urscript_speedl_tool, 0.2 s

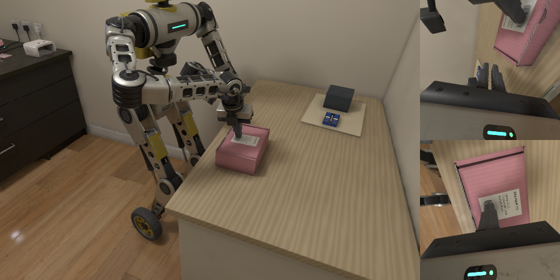R 113 520 812, 22 96 19, 92 -14 -38, 0. L 110 458 928, 84 42 -34, -39 91 16, 8. Base. Camera 600, 1 56 83, 100 -2 0

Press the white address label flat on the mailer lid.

speedl(in_tool([-0.005, -0.007, 0.023, 0.00, 0.00, 0.00]), a=5) # right
rq_move(255) # right
speedl(in_tool([0.000, 0.000, 0.000, 0.00, 0.00, 0.00]), a=5) # left
rq_move(234) # left
set_base([0.000, 0.000, 0.00])
